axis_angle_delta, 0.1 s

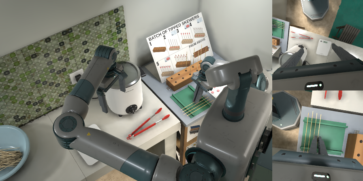R 383 -510 24, 11 24 -97, 90 -43 0, 7. L 577 -38 411, 0 0 -100, 0 100 0, 128. Base. Camera -92 690 1518, 41 -54 -74, -85 -53 -8

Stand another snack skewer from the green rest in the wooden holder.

right position: 0.0 0.0 -0.2; rotation: -0.81 -0.59 -0.01 0.1; gripper: 0.8
left position: 0.0 0.0 0.0; rotation: -1.00 0.00 -0.03 0.1
base: 0.0 0.0 0.0
